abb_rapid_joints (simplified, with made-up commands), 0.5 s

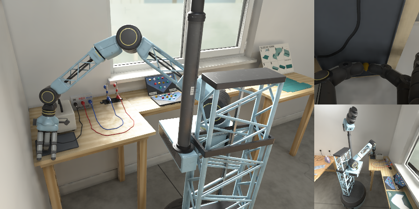R joints -49 54 31 82 -17 40 -108, 307 787 14, -15 23 -96, -98 -13 13, 8, tips 0 -18 158, 30 113 167, 0 13 160, -30 116 163. Torso joints 478. Base. Camera -785 579 773, 84 -29 -46, -31 -95 3
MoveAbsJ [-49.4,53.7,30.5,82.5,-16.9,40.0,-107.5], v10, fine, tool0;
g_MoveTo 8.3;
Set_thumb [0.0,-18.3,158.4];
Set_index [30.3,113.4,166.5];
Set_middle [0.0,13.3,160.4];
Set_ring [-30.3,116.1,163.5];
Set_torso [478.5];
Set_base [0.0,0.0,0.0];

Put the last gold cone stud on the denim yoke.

MoveAbsJ [-46.2,43.2,29.8,97.3,-21.7,30.8,-100.3], v150, fine, tool0;
g_MoveTo 0.0;
Set_thumb [0.0,-12.3,155.3];
Set_index [30.3,107.7,170.2];
Set_middle [0.0,4.8,155.6];
Set_ring [-30.3,100.7,173.3];
